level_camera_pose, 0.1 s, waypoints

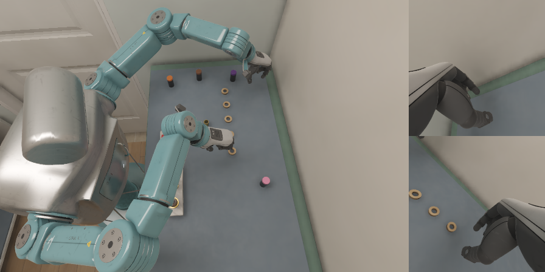R 29 671 281, 0 100 -1, 100 0 9, 22, tips 15 21 124, 16 73 125, 6 43 74. L 182 680 574, 0 100 -1, -91 0 -41, 26, tips 15 -18 125, 15 -75 125, 7 -44 74. Base. Camera 799, -3 90 44, 100 3 0
R507668320500600499600500509022t500500500i500500500m500500500 L545670394500600499409500459026t500500500i500500500m500500500 B500500500

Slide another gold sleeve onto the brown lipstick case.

R502673339500600500597500524023 L551672412501600500412501452025t501500499m500500499
